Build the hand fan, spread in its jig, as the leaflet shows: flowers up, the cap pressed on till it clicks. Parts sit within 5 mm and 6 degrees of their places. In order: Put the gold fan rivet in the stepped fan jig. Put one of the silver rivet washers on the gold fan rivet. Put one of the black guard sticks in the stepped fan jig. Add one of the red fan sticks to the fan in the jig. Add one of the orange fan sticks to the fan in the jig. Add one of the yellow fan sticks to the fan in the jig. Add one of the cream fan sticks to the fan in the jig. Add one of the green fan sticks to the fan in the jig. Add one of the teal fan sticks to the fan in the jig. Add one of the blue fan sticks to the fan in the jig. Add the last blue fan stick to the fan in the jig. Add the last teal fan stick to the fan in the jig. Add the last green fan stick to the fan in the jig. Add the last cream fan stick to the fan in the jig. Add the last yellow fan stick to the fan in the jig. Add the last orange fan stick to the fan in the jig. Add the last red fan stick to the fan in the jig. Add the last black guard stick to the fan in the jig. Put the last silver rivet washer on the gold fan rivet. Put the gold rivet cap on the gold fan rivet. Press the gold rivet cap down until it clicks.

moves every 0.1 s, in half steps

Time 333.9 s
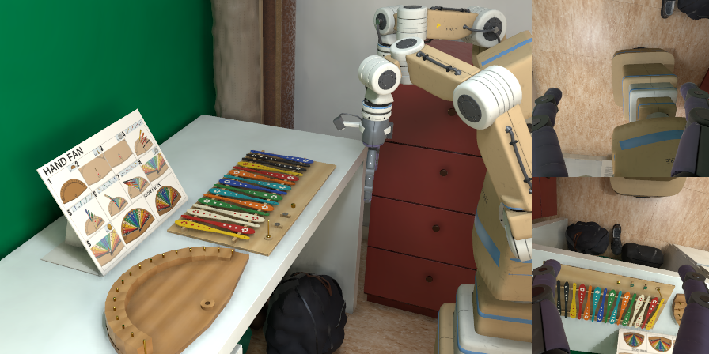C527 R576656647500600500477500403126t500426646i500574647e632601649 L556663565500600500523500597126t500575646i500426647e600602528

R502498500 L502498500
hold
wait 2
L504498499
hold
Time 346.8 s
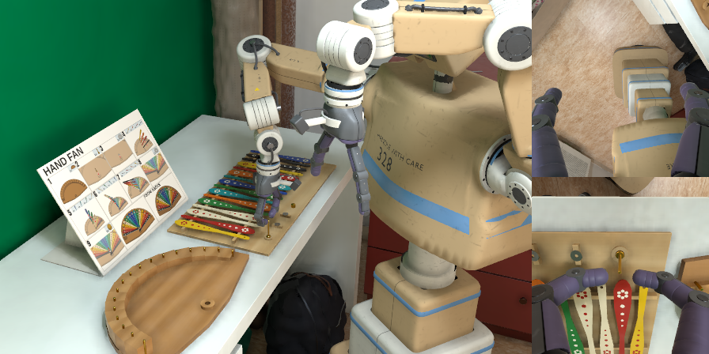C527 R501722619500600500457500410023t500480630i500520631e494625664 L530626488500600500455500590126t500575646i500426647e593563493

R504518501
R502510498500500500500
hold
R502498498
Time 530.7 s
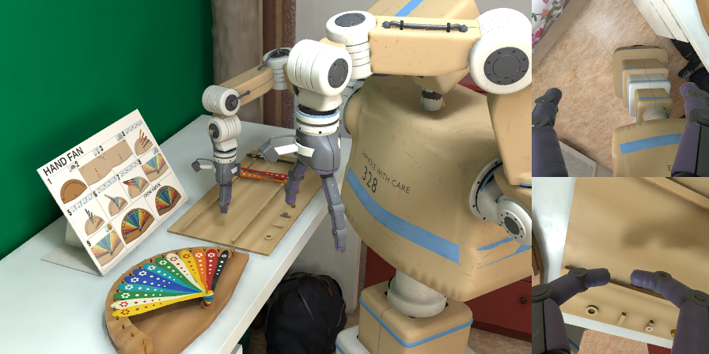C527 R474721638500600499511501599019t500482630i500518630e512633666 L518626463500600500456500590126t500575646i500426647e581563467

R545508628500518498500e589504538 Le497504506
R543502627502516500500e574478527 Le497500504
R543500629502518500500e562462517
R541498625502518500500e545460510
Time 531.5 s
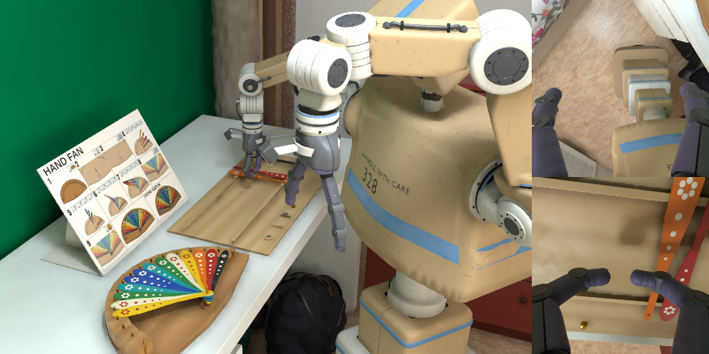C527 R491724691500600499535501594019t500482630i500518630e534626673 L518626463500600500456500590126t500575646i500426647e581563467

R527508580502510502500e484490497
R519506554502508500500e478492496
R513504533e479492494
R506500511e492498499
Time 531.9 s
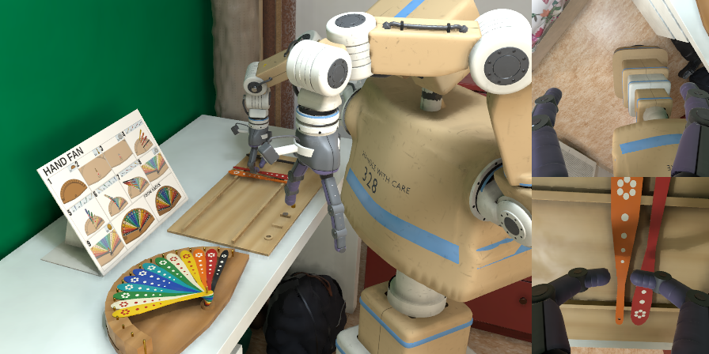C527 R495726702501600499539500592019t500482630i500518630e531624673 L518626463500600500456500590126t500575646i500426647e581563467

Re498500500
hold
hold
hold
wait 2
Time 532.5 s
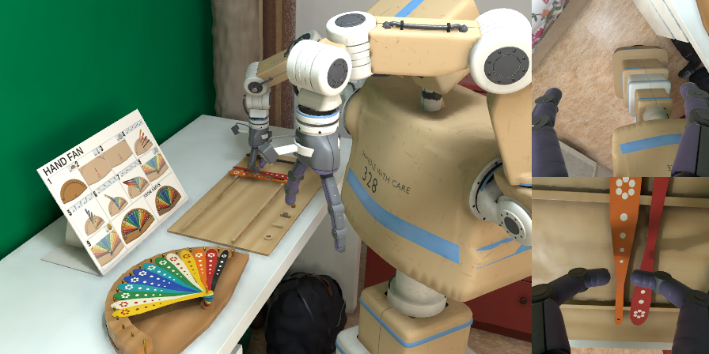C527 R495726702500600500539500592019t500482630i500518630e531624673 L518626463500600500456500590126t500575646i500426647e581563467

R500496498
R501496496
hold
hold
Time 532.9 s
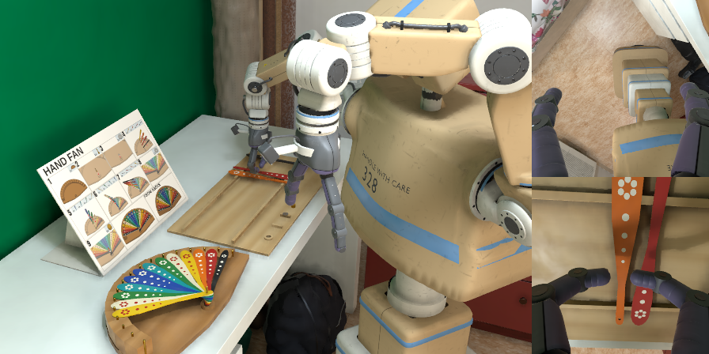C527 R494726701500600500539500592019t500482630i500518630e531624673 L518626463500600500456500590126t500575646i500426647e581563467

R502504500
R502510502
R502516502
R502518500e484506497
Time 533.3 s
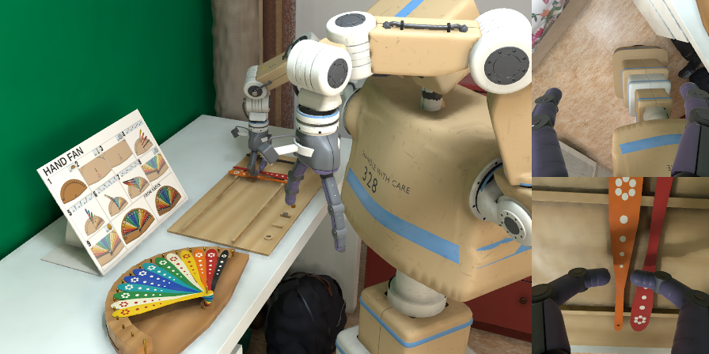C527 R494729702500600499539501592019t500482630i500518630e530625673 L518626463500600500456500590126t500575646i500426647e581563467

R502518500e484504497
R504516501e483506495
R502512498e485502495
R502508498
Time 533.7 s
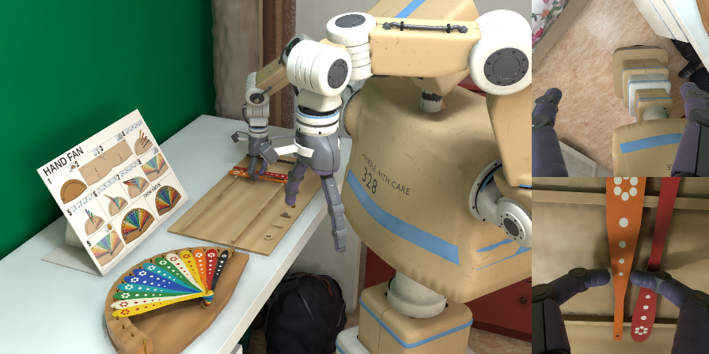C527 R494733702500600500539500592019t500482630i500518630e526626672 L518626463500600500456500590126t500575646i500426647e581563467

hold
hold
hold
R501500496t500505500i500496501
R499500494
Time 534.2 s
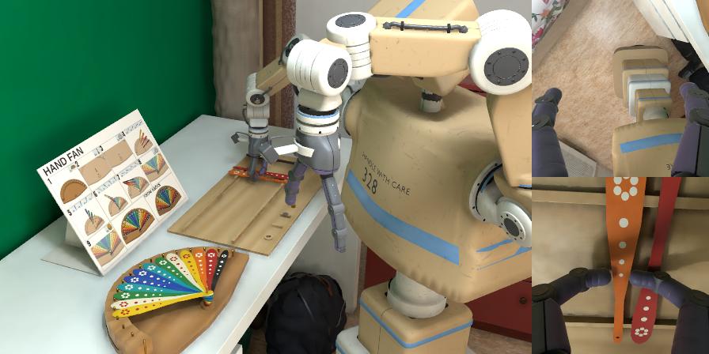C527 R494733702500600500539500592015t500484630i500515630e526626672 L518626463500600500456500590126t500575646i500426647e581563468

R499500492t500505500
R501500492t500499500i500499500
Rt500501499i500496498
R501500496t500501498i500495497
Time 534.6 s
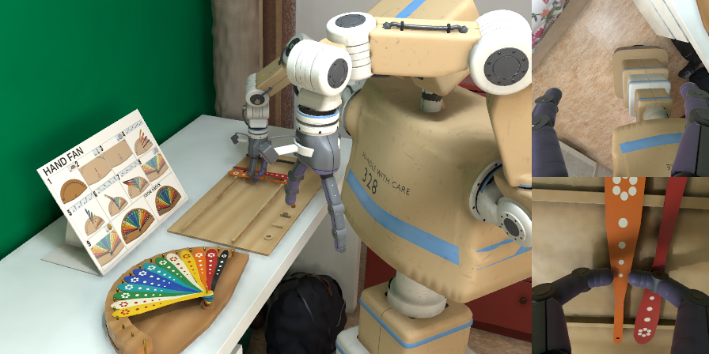C527 R494733701500600500539500592013t500485630i500515629e526626672 L518626463500600500456500590126t500575646i500426647e581563468

R501494496i500495498
R501486494t500502499
R497474483500498500500i500496499
R492464466500494500500t500503499
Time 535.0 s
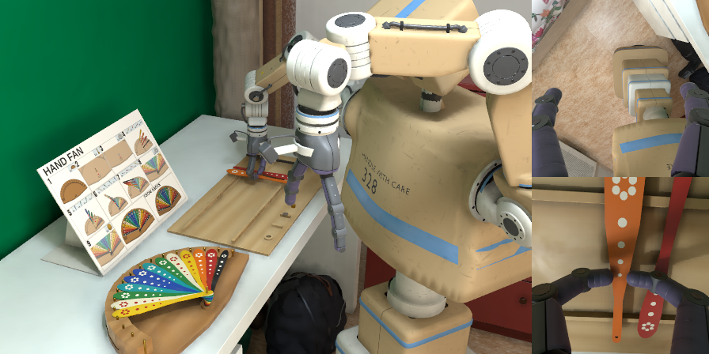C527 R493730698500600500538500592012t500485629i500514630e528624672 L518626463500600500456500590126t500575646i500426647e581563468

R483458436500490500500
R475458410500486500500
R469466389500482500500
R464478380500480500500e486504498
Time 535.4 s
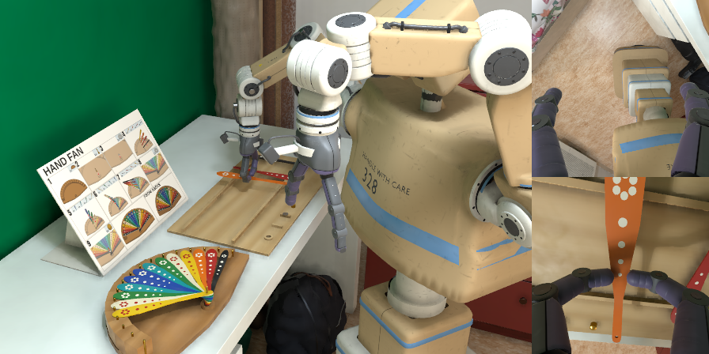C527 R487723679500600501528499596012t500485630i500514630e531619672 L518626463500600500456500590126t500575646i500426647e581563468

R462486370498478500500e472522497
R460492369498478500500
R460494367498478500500
R463492372498478500500
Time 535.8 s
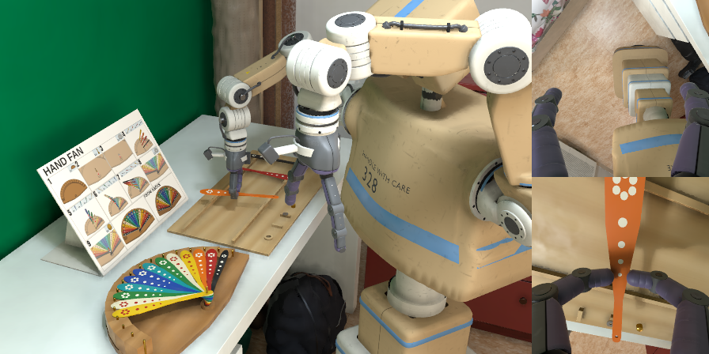C527 R478721651500600500512500599012t500485630i500514630e523624670 L518626463500600500456500590126t500575646i500426647e581563467

R460486367498478500500
R463484372500480500500
R469484387500482500500
R472484402500484500500
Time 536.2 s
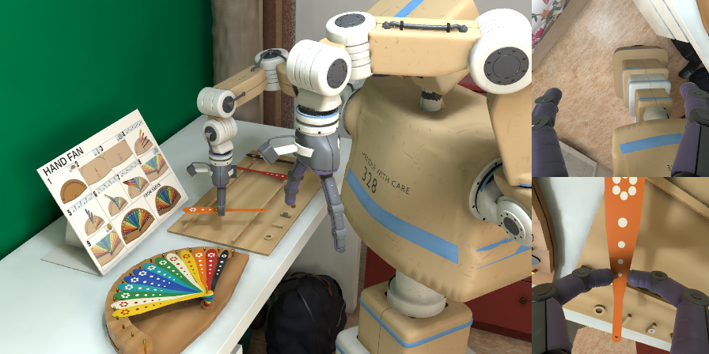C527 R470719625499600500497500600012t500485630i500514630e506632663 L518626463500600500456500590126t500575646i500426647e581563467

R474486406498484498500e426520445
R468486391498482500500e415500426
R462484378500480500500e412484410
R463488372502478500500e415474394
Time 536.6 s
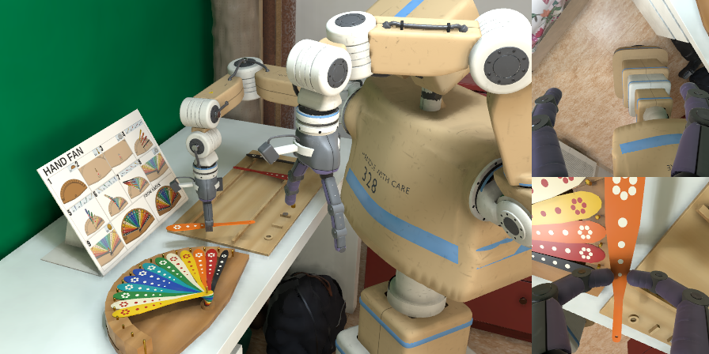C527 R462716601500600500483500599012t500485630i500514630e489633648 L518626463500600500456500590126t500575646i500426647e581563467

R464492370500478500500e425464383
R461494372500478502500e438458376
R461494373500478502500e452462370
R461496372500478502500
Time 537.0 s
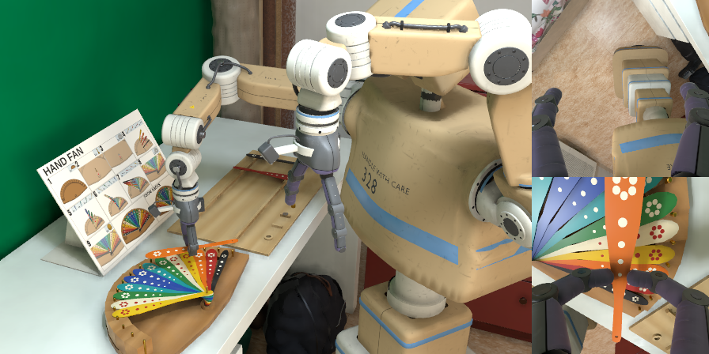C527 R453716574500600501467500594012t500485630i500514630e475625621 L518626463500600500456500590126t500575646i500426647e581563467

R463496372498478502500
R467500376498480502500
R468502383498480502500
R473504398500482502500
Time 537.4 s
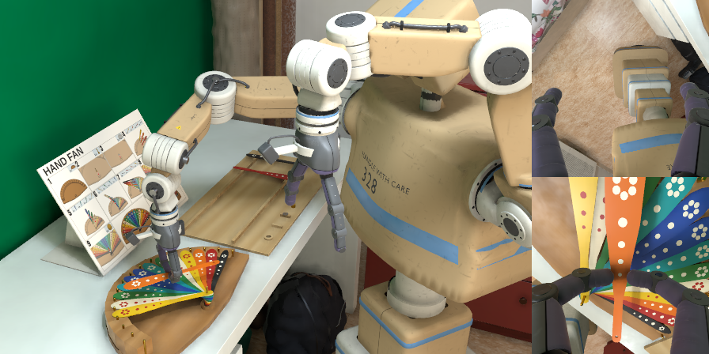C527 R445716548500600500453500588012t500485630i500514630e473626593 L518626463500600500456500590126t500575646i500426647e581563467

R479504413500486502500
R488500441498490502500
R492500464
R498498486
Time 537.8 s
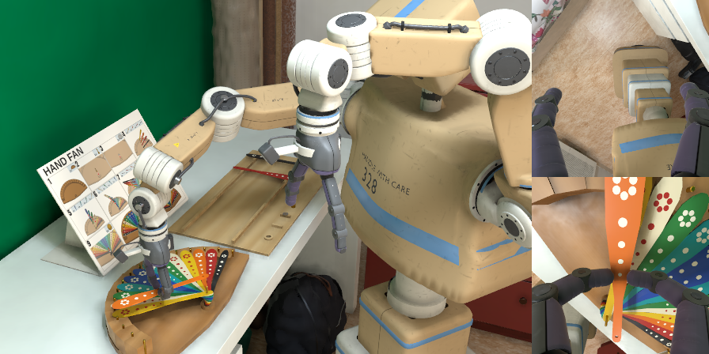C527 R442717537500600500448500586012t500485630i500514630e477628575 L518626462500600500456500590126t500575646i500426647e581563467

R501498496500498502500
hold
hold
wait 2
R505498505
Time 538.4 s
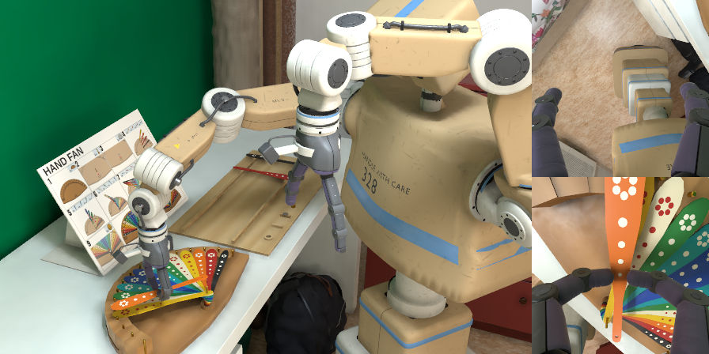C527 R442717537499600500447500585012t500485630i500514630e478628574 L518626463500600500456500590126t500575646i500426647e581563467

R507498507
hold
Ri500495498
hold
hold
